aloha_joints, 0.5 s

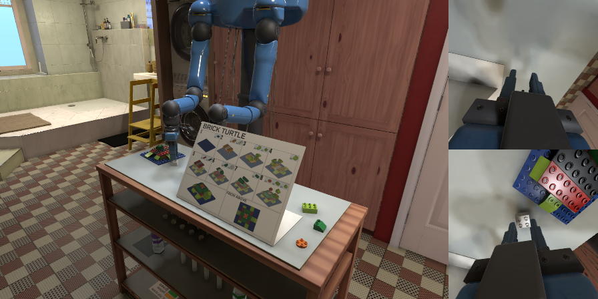R joints -28 22 75 0 -96 78, 514 13 57, 0 1 -100, -77 -64 -1, 30. L joints 4 4 100 0 -104 -90, 460 240 65, 0 0 -100, -100 -6 0, 31. Torso joints 760. Base. Camera 1271 968 554, -71 -60 -36, -65 76 0
[0.065, 0.073, 1.751, 0.000, -1.820, -1.573, 0.33, -0.482, 0.381, 1.304, 0.007, -1.680, 1.364, 0.32, 0.760, 0.000, 0.000, 0.000]

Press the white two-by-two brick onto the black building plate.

[0.065, 0.073, 1.751, 0.000, -1.820, -1.573, 0.33, -0.482, 0.383, 1.250, 0.007, -1.629, 1.364, 0.32, 0.760, 0.000, 0.000, 0.000]
